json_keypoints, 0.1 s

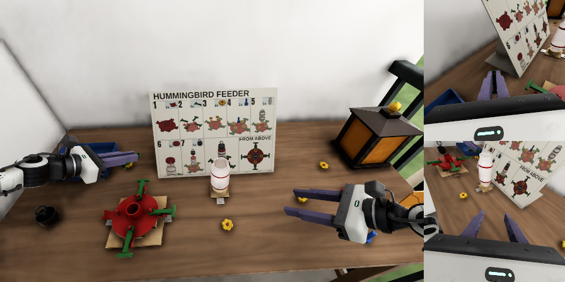R 407 -258 837, 53 60 -61, 75 -66 0, 60. L 614 239 837, 59 -63 -51, -73 -68 0, 11. Base. Head -4 44. Camera 152 -6 1340, 72 -5 -69, -7 -100 0
{"right": {"points": [344.2, -329.3, 909.3, 377.4, -231.2, 836.9, 437.0, -283.9, 836.5]}, "left": {"points": [543.1, 314.3, 897.8, 602.8, 228.3, 837.1, 625.0, 249.2, 837.2]}, "base": [0.0, 0.0, 0.000], "head": [-0.070, 0.768]}

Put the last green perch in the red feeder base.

{"right": {"points": [355.9, -371.4, 898.0, 399.1, -277.9, 824.7, 452.9, -336.6, 824.8]}, "left": {"points": [512.9, 330.8, 904.8, 561.1, 238.6, 844.2, 577.9, 249.5, 844.2]}, "head": [-0.068, 0.768]}
